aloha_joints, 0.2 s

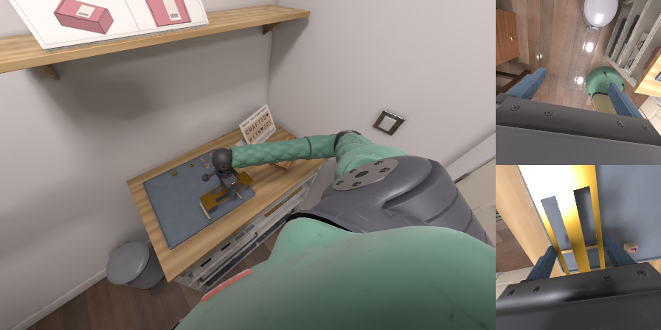R joints 33 57 -60 127 55 -90 -27, 530 -251 83, 0 0 -100, 100 -2 0, 82. L joints -9 83 2 128 80 -89 38, 522 506 284, 0 0 -100, 0 -100 0, 110. Torso joints 828. Base. Head -38 49. Camera 121 -45 783, 50 -41 -76, -62 -78 1
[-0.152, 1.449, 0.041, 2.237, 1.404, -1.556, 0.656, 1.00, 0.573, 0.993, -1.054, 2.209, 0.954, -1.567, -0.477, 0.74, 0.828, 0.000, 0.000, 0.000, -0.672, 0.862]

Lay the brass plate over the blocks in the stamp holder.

[-0.154, 1.449, 0.042, 2.236, 1.404, -1.555, 0.656, 1.00, 0.560, 1.084, -1.033, 2.196, 0.994, -1.501, -0.582, 0.64, 0.828, 0.000, 0.000, 0.000, -0.670, 0.862]
